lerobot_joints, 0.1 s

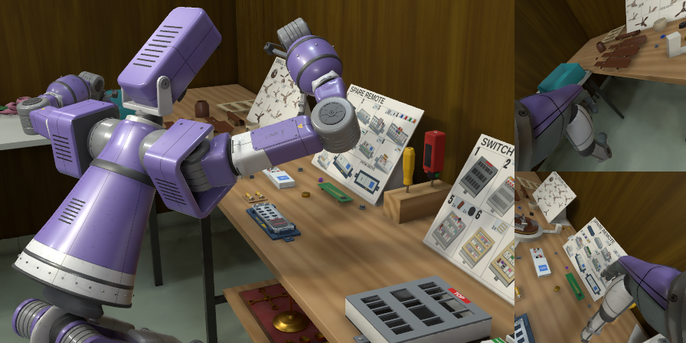R joints 150 58 -72 110 -94 99 -129, 496 -226 310, 0 0 -100, 100 0 0, 96, tips 15 -12 123, 21 106 124, 4 106 125, -13 107 122. L joints 128 88 -85 75 77 -62 18, 496 640 108, 1 0 -100, -87 -50 -1, 26, tips 16 -19 107, 16 -75 108, 6 -43 74, -10 -40 66. Torso joints 292. Base. Camera -822 -1113 696, 73 60 -34, 63 -78 -3
{"right_j1.pos": 149.8, "right_j2.pos": 57.9, "right_j3.pos": -72.0, "right_j4.pos": 109.8, "right_j5.pos": -93.5, "right_j6.pos": 99.3, "right_j7.pos": -129.4, "right_grip.pos": 100, "right_thumb_x.pos": 14.9, "right_thumb_y.pos": -12.0, "right_thumb_z.pos": 123.1, "right_index_x.pos": 21.1, "right_index_y.pos": 105.7, "right_index_z.pos": 124.2, "right_middle_x.pos": 4.0, "right_middle_y.pos": 106.3, "right_middle_z.pos": 125.3, "right_ring_x.pos": -12.5, "right_ring_y.pos": 106.7, "right_ring_z.pos": 121.6, "left_j1.pos": 127.9, "left_j2.pos": 88.3, "left_j3.pos": -84.7, "left_j4.pos": 74.6, "left_j5.pos": 76.9, "left_j6.pos": -62.1, "left_j7.pos": 18.2, "left_grip.pos": 27, "left_thumb_x.pos": 15.7, "left_thumb_y.pos": -18.7, "left_thumb_z.pos": 107.0, "left_index_x.pos": 16.2, "left_index_y.pos": -75.2, "left_index_z.pos": 108.0, "left_middle_x.pos": 6.1, "left_middle_y.pos": -43.3, "left_middle_z.pos": 73.8, "left_ring_x.pos": -9.8, "left_ring_y.pos": -40.0, "left_ring_z.pos": 65.9, "t1.pos": 291.7, "forward.pos": 0.0, "left.pos": 0.0, "turn_left.pos": 0.0}

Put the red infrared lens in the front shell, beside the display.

{"right_j1.pos": 149.8, "right_j2.pos": 57.9, "right_j3.pos": -72.0, "right_j4.pos": 109.8, "right_j5.pos": -93.5, "right_j6.pos": 99.4, "right_j7.pos": -129.3, "right_grip.pos": 100, "right_thumb_x.pos": 14.9, "right_thumb_y.pos": -12.0, "right_thumb_z.pos": 123.1, "right_index_x.pos": 21.1, "right_index_y.pos": 105.6, "right_index_z.pos": 124.3, "right_middle_x.pos": 3.9, "right_middle_y.pos": 106.3, "right_middle_z.pos": 125.3, "right_ring_x.pos": -12.6, "right_ring_y.pos": 106.7, "right_ring_z.pos": 121.6, "left_j1.pos": 127.9, "left_j2.pos": 88.4, "left_j3.pos": -84.7, "left_j4.pos": 74.6, "left_j5.pos": 76.9, "left_j6.pos": -62.1, "left_j7.pos": 18.1, "left_grip.pos": 27, "left_thumb_x.pos": 15.8, "left_thumb_y.pos": -18.6, "left_thumb_z.pos": 107.1, "left_index_x.pos": 15.8, "left_index_y.pos": -75.3, "left_index_z.pos": 108.0, "left_middle_x.pos": 6.1, "left_middle_y.pos": -43.6, "left_middle_z.pos": 73.6, "left_ring_x.pos": -9.8, "left_ring_y.pos": -40.0, "left_ring_z.pos": 65.4, "t1.pos": 291.7, "forward.pos": 27.2, "left.pos": 34.9, "turn_left.pos": -1.3}
